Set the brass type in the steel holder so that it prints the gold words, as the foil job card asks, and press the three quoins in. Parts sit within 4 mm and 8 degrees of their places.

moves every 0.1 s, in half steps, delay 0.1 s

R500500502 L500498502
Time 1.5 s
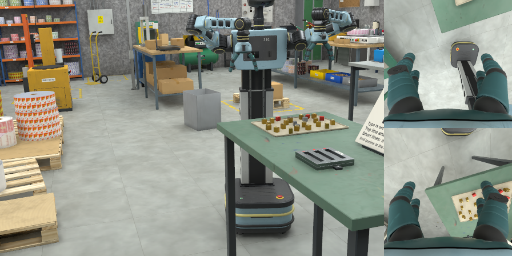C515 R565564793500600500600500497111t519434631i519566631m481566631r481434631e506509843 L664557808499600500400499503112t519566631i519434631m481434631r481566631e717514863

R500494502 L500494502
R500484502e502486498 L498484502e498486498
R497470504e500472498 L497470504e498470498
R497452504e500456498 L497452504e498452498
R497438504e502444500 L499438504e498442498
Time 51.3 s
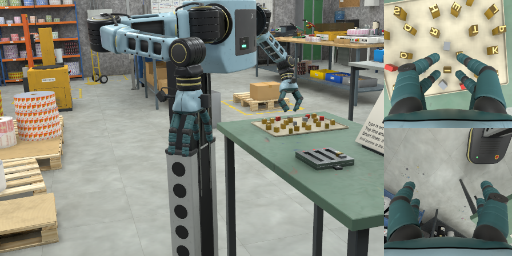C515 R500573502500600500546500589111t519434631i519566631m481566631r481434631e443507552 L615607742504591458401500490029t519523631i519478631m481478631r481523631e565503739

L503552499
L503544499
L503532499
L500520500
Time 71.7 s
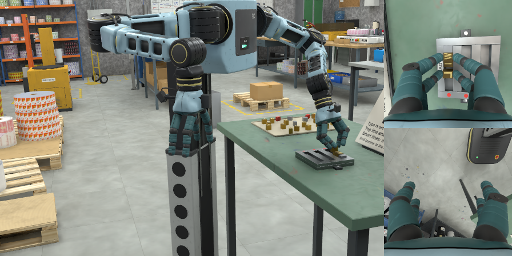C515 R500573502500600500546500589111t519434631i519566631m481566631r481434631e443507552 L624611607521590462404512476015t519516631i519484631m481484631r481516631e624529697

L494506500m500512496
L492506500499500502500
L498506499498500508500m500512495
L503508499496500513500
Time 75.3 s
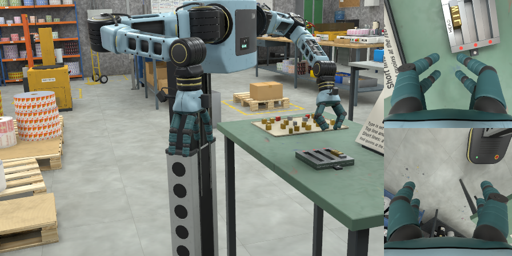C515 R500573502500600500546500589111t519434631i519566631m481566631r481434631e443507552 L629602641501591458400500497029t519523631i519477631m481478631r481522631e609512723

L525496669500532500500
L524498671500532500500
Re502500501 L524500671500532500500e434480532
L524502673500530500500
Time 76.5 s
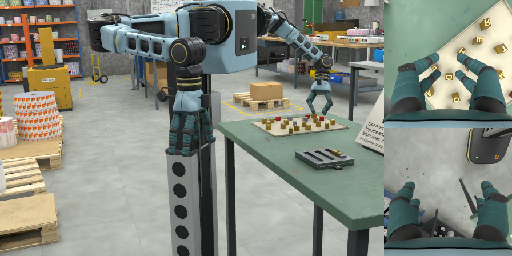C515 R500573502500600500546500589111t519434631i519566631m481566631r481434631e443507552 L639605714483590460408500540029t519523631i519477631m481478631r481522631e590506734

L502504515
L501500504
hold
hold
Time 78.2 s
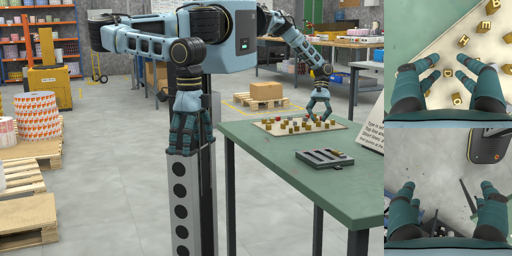C515 R500573502500600500546500589111t519434631i519566631m481566631r481434631e443507552 L640615718482590461409500541029t519523631i519477631m481478631r481522631e598509730

L498510499
hold
Lt500495500i500505500m500504500r500495500
hold
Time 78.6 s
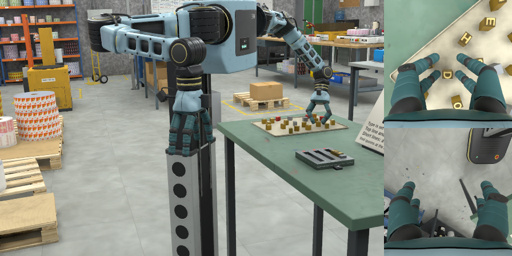C515 R500573502500600500546500589111t519434631i519566631m481566631r481434631e443507552 L640617719483591462408499540029t519523631i519477631m481478631r481522631e600510729

Li500505500m500505500
Lt500499500i500501500m500501500r500499500
Lt500493498i500511497m500510497r500489497
Lt500486495i500522491m500522491r500478491
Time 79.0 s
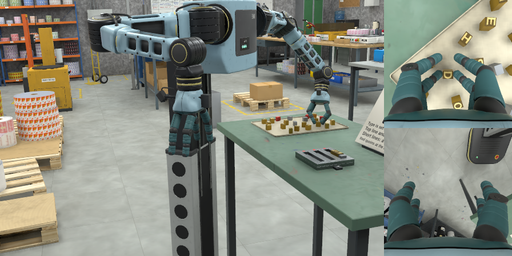C515 R500573502500600500546500589111t519434631i519566631m481566631r481434631e443507552 L640617719483591462408499540019t519518631i519482631m481482631r481518631e600510729

Lt500481491i500529484m500530484r500470484
Lt500489494i500517490m500525487r500475487
Lt500508504i500488505m500500501r500500501
Lt500509504i500487506
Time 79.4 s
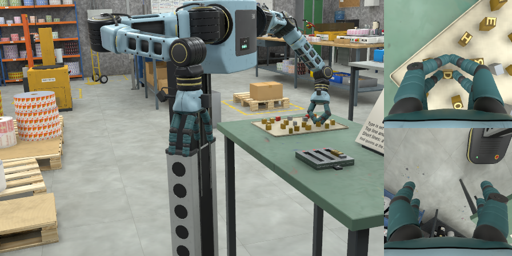C515 R500573502500600500546500589111t519434631i519566631m481566631r481434631e443507552 L640617719483591462408499540000t519508627i519497626m481484630r481515630e600510729

Li500488505m500501501
hold
Lm500503500
Lt500499500i500499500
Lt500499500m500503499r500497499
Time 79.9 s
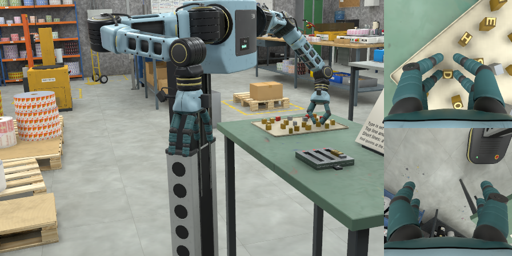C515 R500573502500600500546500589111t519434631i519566631m481566631r481434631e443507552 L640617719483591462408499540015t519516631i519484631m481483632r481517632e600510729

L498498499m500504499
L498488499
L498474499m500504498r500496499
L500456500
L499442491m500504498
L492442453499492497500m500505498r500495498
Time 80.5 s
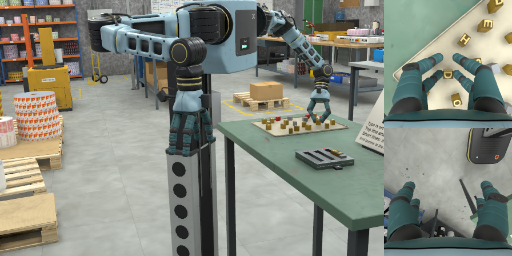C515 R500573502500600500546500589111t519434631i519566631m481566631r481434631e443507552 L640614719483591462408499540015t519515631i519484631m481483632r481517632e598509731

L483450407499482497500
L476462369497474495500
L472472349497472495500r500495498
L470478340497470495500r500494498
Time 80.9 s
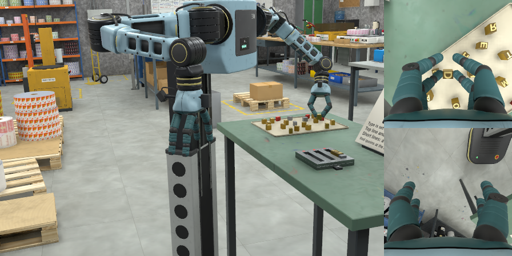C515 R500573502500600500546500589111t519434631i519566631m481566631r481434631e443507552 L638606708487591460406501534015t519515631i519484631m481483631r481517631e590505735

L469484337497470495500m500506498
L472488336497468495500
L470490335498468493500r500494498
L470494335496468492500
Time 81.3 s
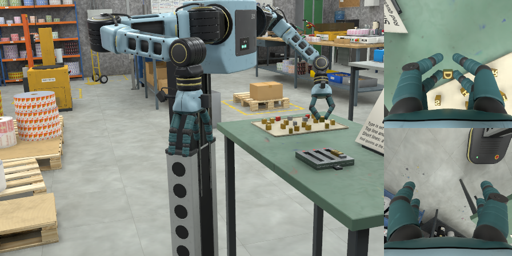C515 R500573502500600500546500589111t519434631i519566631m481566631r481434631e443507552 L634604683496591459402504518015t519515631i519484631m481483631r481517631e588503735

L468496335496468492500r500493498
L470498334495468494500m500507498
L470498334495468494500
L472502336498468493500r500493498e597558432
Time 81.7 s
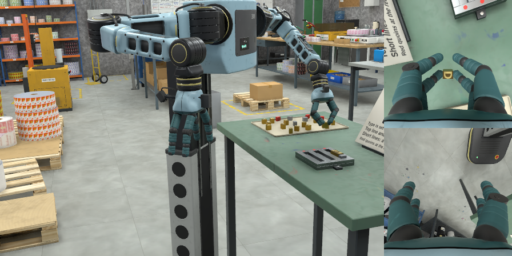C515 R500573502500600500546500589111t519434631i519566631m481566631r481434631e443507552 L631603661505591459400507503015t519515631i519484631m481483631r481517631e596506732

L472504336498466493500
L473506337499466491500r500492498
L474510341499468491500
L476514361498476493500m500508498
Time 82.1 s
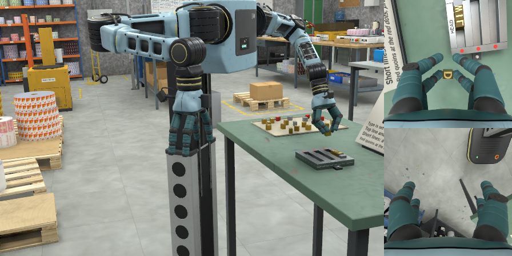C515 R500573502500600500546500589111t519434631i519566631m481566631r481434631e443507552 L626604632515591461402510485015t519515631i519484631m481483631r481517631e612516719

L480518389
L486514431
L492510466r500492497
L495504490500498500500
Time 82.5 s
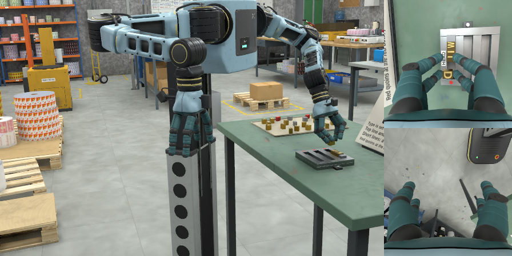C515 R500573502500600500546500589111t519434631i519566631m481566631r481434631e443507552 L623607613522590462404513475015t519515631i519484631m481483632r481516632e621527703

Lm500509497r500491497
hold
hold
hold
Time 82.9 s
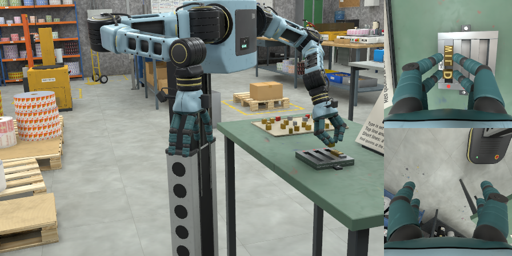C515 R500573502500600500546500589111t519434631i519566631m481566631r481434631e443507552 L623607611522590462404513474015t519515631i519484631m481483632r481516631e622528701

hold
Lm500510496
L501498504r500491496
hold
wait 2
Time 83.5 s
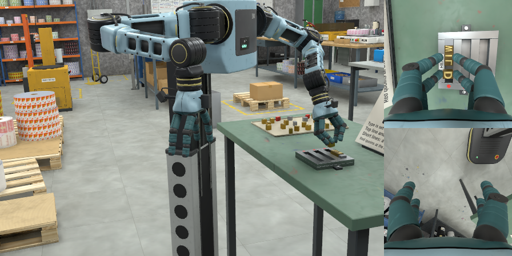C515 R500573502500600500546500589111t519434631i519566631m481566631r481434631e443507552 L623607611522590462404513474015t519515631i519484631m481484631r481517631e622528701

L499500502r500490496
L500504500
L500508500499500502500
L501512498m500510496r500489497
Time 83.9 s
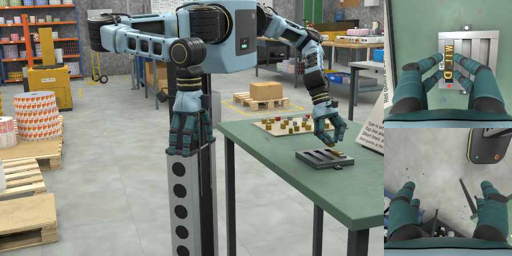C515 R500573502500600500546500589111t519434631i519566631m481566631r481434631e443507552 L623608611522590462404513474015t519515631i519484631m481484631r481516631e622528701

L501514498
L500516500
L500516500
L499514502
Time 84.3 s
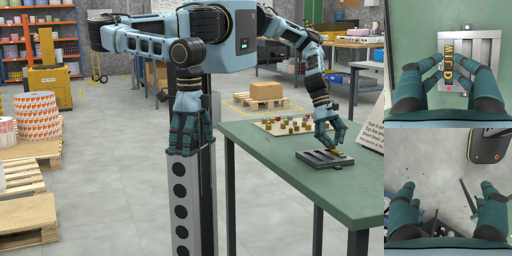C515 R500573502500600500546500589111t519434631i519566631m481566631r481434631e443507552 L623610611521590462404512474015t519515631i519484631m481484631r481516631e622529701

L499512502m500511496e504500495
L497510501
L496508501r500488496
L494506500499500502500
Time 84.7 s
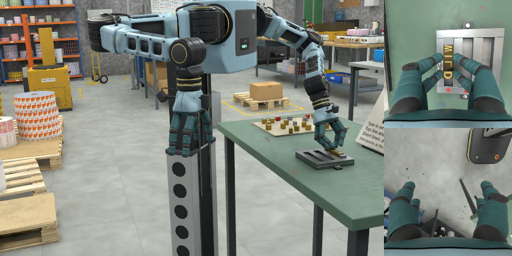C515 R500573502500600500546500589111t519434631i519566631m481566631r481434631e443507552 L623612611521590462404512474015t519515631i519484631m481484631r481516631e622529700

L498506499498502508500
L503506499496502513500
L507508498494500519500
L509508497494500519500m500512496
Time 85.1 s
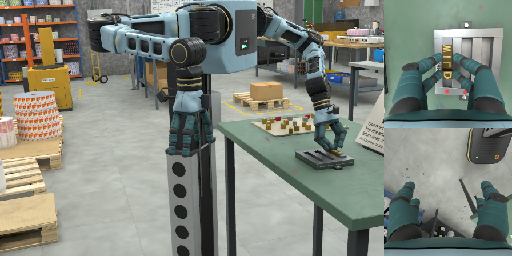C515 R500573502500600500546500589111t519434631i519566631m481566631r481434631e443507552 L623613611518590461404509475015t519515631i519484631m481483631r481516631e622529699

L508504496
L505502497498500508500
hold
Lm500513496
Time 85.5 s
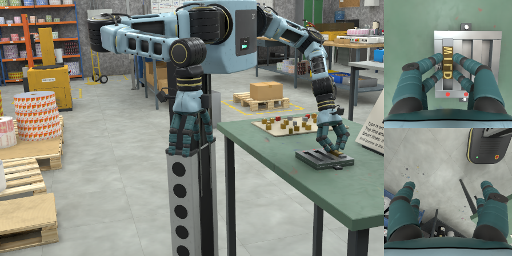C515 R500573502500600500546500589111t519434631i519566631m481566631r481434631e443507552 L624614610511591459403500474015t519515631i519484631m481483631r481516631e623528699

hold
Lr500488495
Lt500506500i500494500m500507496r500494496
Lt500507500m500505497r500497496
Lm500503497r500497497
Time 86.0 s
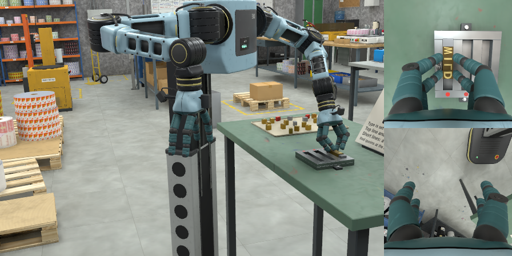C515 R500573502500600500546500589111t519434631i519566631m481566631r481434631e443507552 L624614610510591459403499474018t519517631i519483631m481484631r481516631e623528699

Li500497500m500502498r500498498
Lm500501498r500499498
Lm500500499r500500499
hold
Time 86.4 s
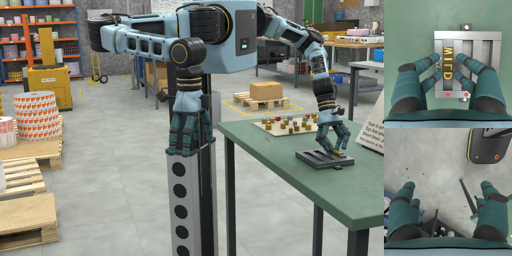C515 R500573502500600500546500589111t519434631i519566631m481566631r481434631e443507552 L624614610510591459403499474028t519522631i519478631m481483630r481518629e623528699

Lm500499500r500501500
Lm500498501r500502501
Lm500497501r500503502
Lm500496502r500504502
L499498502
L497490501
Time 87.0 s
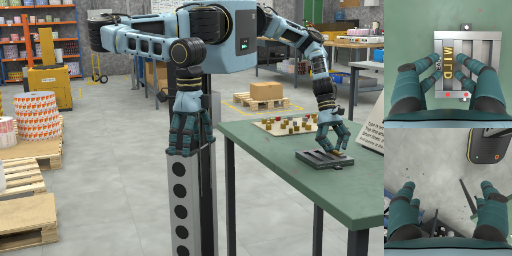C515 R500573502500600500546500589111t519434631i519566631m481566631r481434631e443507552 L624614610510591459403499474029t519522631i519477631m481480630r481520630e623528699

L497478501
L497460501m500499500
L500446508500498500500
L508446549500484500500
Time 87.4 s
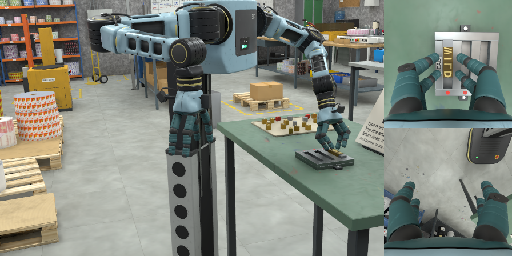C515 R500573502500600500546500589111t519434631i519566631m481566631r481434631e443507552 L624612610510591459403500474029t519522631i519477631m481478631r481522631e623527700

L514454595500470500500
L521466634500458500500
L521476653500452500500
L521484662500450500500
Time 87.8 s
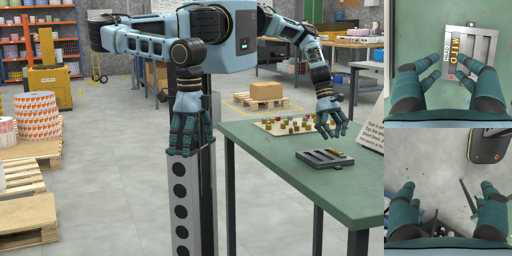C515 R500573502500600500546500589111t519434631i519566631m481566631r481434631e443507552 L626604621515591461407499463029t519522631i519477631m481477631r481522631e618521711

L518488663500448500500
L515492662500448500500
L510494662502448501500
L506496663502448501500e397428556
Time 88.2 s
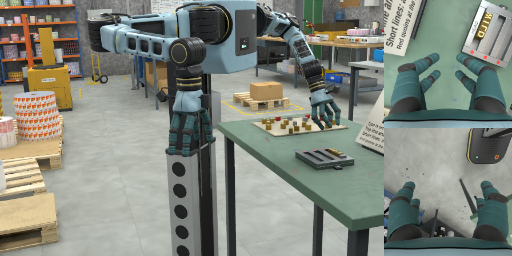C515 R500573502500600500546500589111t519434631i519566631m481566631r481434631e443507552 L629602646526590466421499439029t519522631i519477631m481477631r481522631e602511728

L500498661503448499500e396432545
L496500662501448498500e393440536
L490502660501448498500
L484502660502448501500
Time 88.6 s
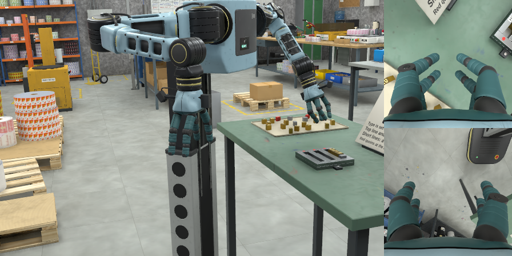C515 R500573502500600500546500589111t519434631i519566631m481566631r481434631e443507552 L630601672534590474441500419029t519522631i519477631m481477631r481522631e586500736

L480504659502450501500
L475506660502450501500
L471508659502450501500
L468512658502450501500
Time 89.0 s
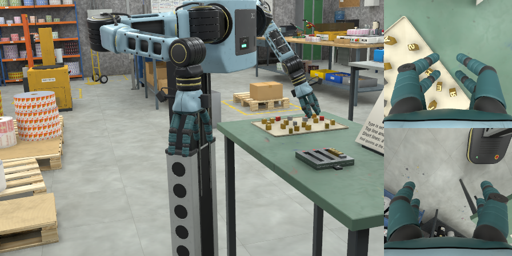C515 R500573502500600500546500589111t519434631i519566631m481566631r481434631e443506552 L627602697540590485465500406029t519522631i519477631m481477631r481522631e571492738

L467514653502452501500e430492497
L468520635500464500500
L473522607
L483516568
